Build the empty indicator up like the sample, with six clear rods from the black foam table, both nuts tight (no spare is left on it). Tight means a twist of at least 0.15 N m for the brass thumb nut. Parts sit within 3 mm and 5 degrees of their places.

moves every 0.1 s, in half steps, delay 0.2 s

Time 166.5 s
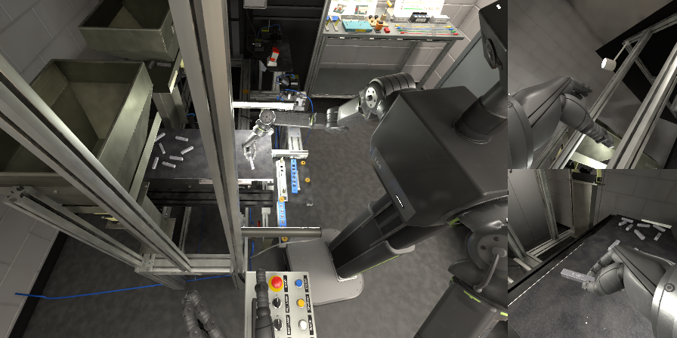C556 R504712410509587452401501483001t513529604i513549605m506537556r492534551l482533546e595663423 L496584260469487594584543533080t513510603i518411604m503411605r489410602l476412586e585650226

R544474490545504504500t501511496i502489496
R544478490547502504500t501512496i502488495r500501498
R544480492547504504500i501488496m500500499l500501499
R544482492547504504500r500501499
R544482492548504505500
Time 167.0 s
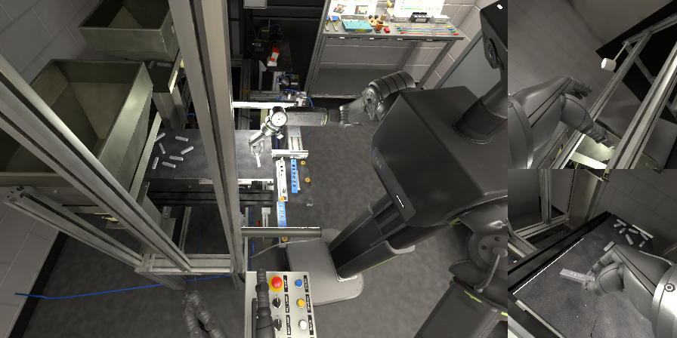C556 R513707409506598482401503486001t513529604i513548605m506538554r492535548l482535544e607661424 L496584260469487594584543533080t513510603i518411604m503411605r489410602l476412586e585650226

R544484492550504505500
R544488492549504503500
R544490492549504503500
R543492493549504503500
R543494493550504505500
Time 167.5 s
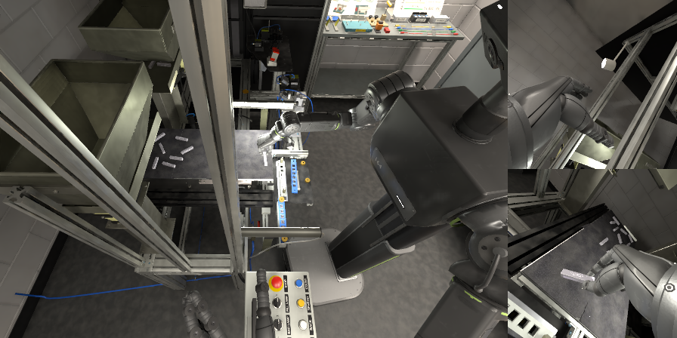C556 R521705409503599515401504491001t513529604i513549606m506538553r492536547l482535543e616662420 L496584260469487594584543533080t513510603i518411604m503411605r489410602l476412586e585650226

R543496493550504505500
R543498494550504505500
R545500494549506503500
R543502494547506504500
R545504494549504503500
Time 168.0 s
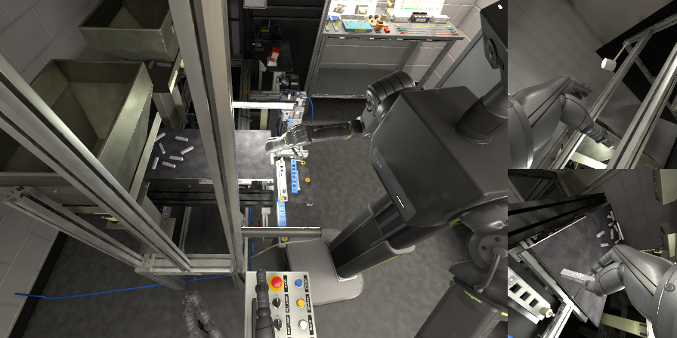C556 R529704409501588547400503495001t513529604i513549606m506538553r492536547l482535543e624664411 L496584260469487594584543533080t513510603i518411604m503411605r489410602l476412586e585650226

R543508494550504505500
R543512494549504503500
R541518493545504504500
R534528494538504503500
R526544495532502504500
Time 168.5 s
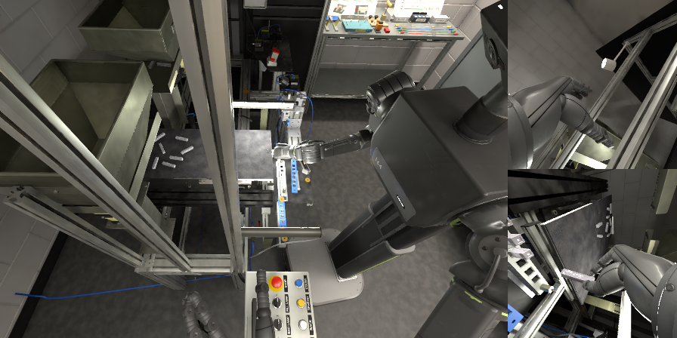C556 R537705408501571571400502499001t513529604i513549606m506538553r492536547l482535543e631665402 L496584260469487594584543533080t513510603i518411604m503411605r489410602l476412586e585650226

R519554498522502501500t501508498i501492497r499501499
R511556500t502509497i502491496e491506495
R507548501t502510497i502489496e483506512
R503536501t502512496e482504523
R503524501t501512496e485502522
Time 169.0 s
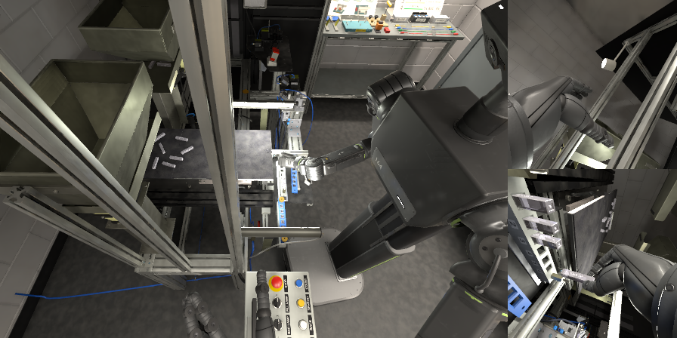C556 R541714408501557582400500501001t514529604i514548605m506538553r491536547l482535543e631666398 L496584260469487594584543533080t513510603i518411604m503411605r489410602l476412586e585650226

hold
Rt500508498i501492497
Rt500504499i500495498m500500501r500500501
Rr500499502l500499501
Rt501505499m500500502
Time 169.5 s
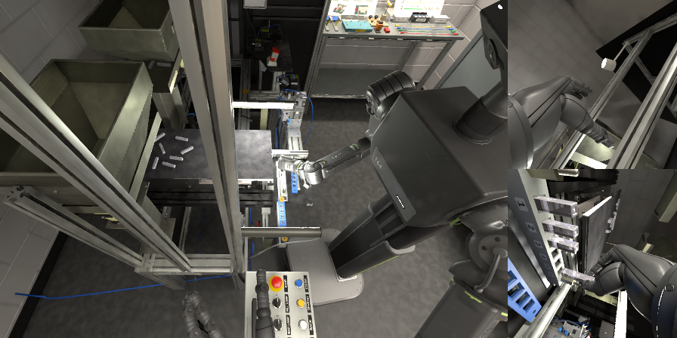C556 R541717408501557582400500501002t514529604i513549605m506538553r491536547l482535543e629666401 L496584260469487594584543533080t513510603i518411604m503411605r489410602l476412586e585650226

Rl501499502
hold
R502500504
hold
hold
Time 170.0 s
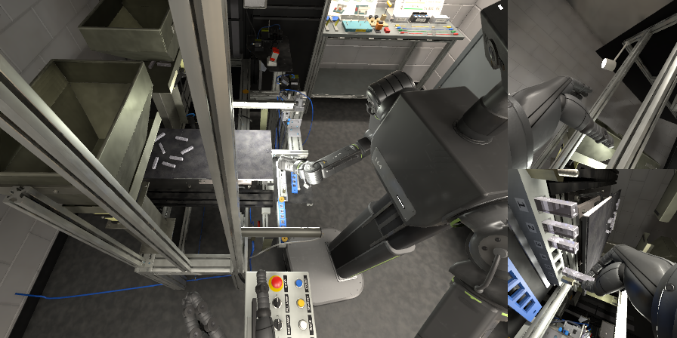C556 R541717408501557582400500501002t514528605i513549605m506538555r491535549l482534545e629666401 L496584260469487594584543533080t513510603i518411604m503411605r489410602l476412586e585650226

R501500502
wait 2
R501500502499498498500t500506498m500499501r500500501
R500502504497498493500
R501502506496498491500
R500504504
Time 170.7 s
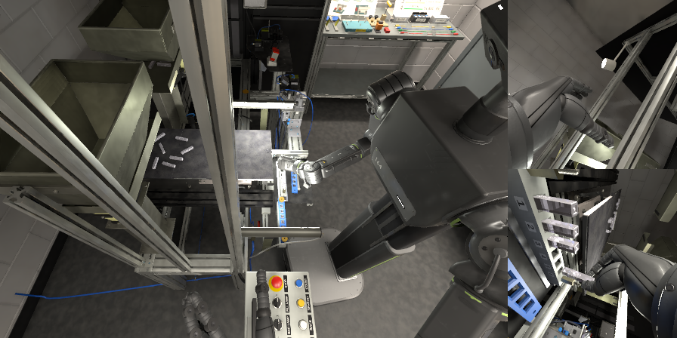C556 R541717408501557582400501500002t514529605i513549605m506537556r491535550l482534545e629666401 L496584260469487594584543533080t513510603i518411604m503411605r489410602l476412586e585650226

R502506504
R503508501
R503510501
R503512501
R501512502
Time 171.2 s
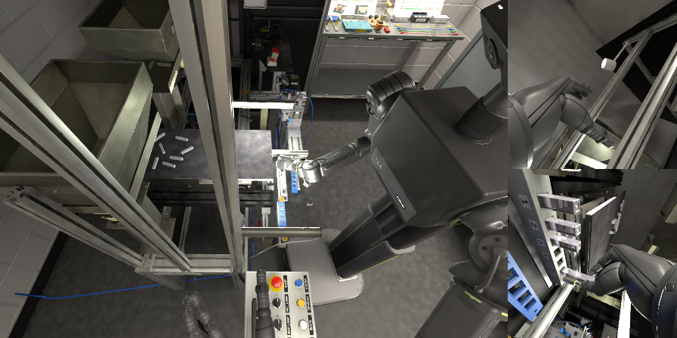C556 R541719409503558581400505500001t514529604i513549605m506537556r491535550l482534545e628666402 L496584260469487594584543533080t513510603i518411604m503411605r489410602l476412586e585650226

R501514502
R500514500
R502514499
R502512499
R503514501
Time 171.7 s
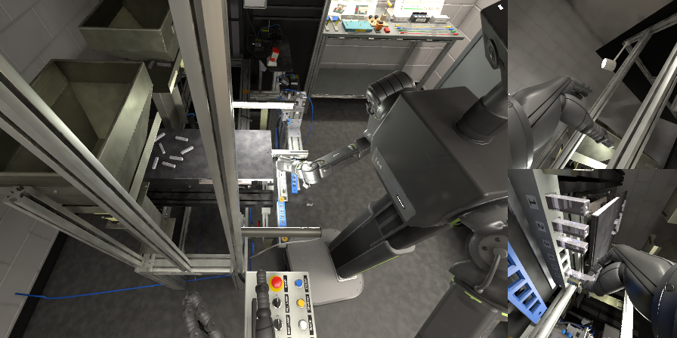C556 R541721409503558581400505500001t514529604i513549605m506537556r491535550l482534545e627667401 L496584260469487594584543533080t513510603i518411604m503411605r489410602l476412586e585650226

R503514501
R503514501
R503510501
hold
hold
